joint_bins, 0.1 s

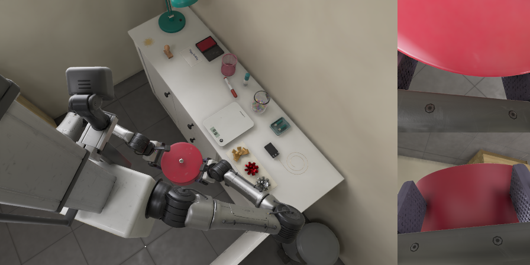R joints 32 76 -79 135 62 -42 148, 253 -240 804, 2 50 -87, -100 2 -1, 94. L joints 49 28 -97 128 -140 63 13, 254 -30 802, -1 -51 -86, -100 0 1, 94. Torso joints 330. Base. Camera -10 -342 2028, 34 14 -93, 32 -95 -3

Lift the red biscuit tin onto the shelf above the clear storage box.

119 130 124 123 120 139 127 255 121 123 124 122 118 129 128 255 128 128 128 128
